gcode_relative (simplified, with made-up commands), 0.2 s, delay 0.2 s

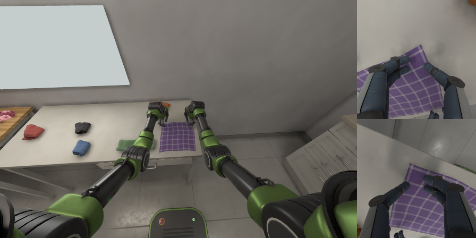R 742 -121 835, -1 -1 -100, -89 -45 2, 27, tips 0 -23 145, 12 22 146, -12 22 146. L 746 77 836, -1 1 -100, 87 -49 -1, 28, tips 0 23 145, 12 -22 146, -12 -22 146. Base. Head -3 49. Camera 114 -4 1600, 66 -3 -75, -5 -100 0

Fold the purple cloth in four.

T1 G91 G1 X0.9 Y0.0 Z-6.1 A0.0 B0.0 C0.0 S27.1
T2 G91 G1 X-0.9 Y0.0 Z-6.1 A0.0 B0.0 C0.0 S28.3
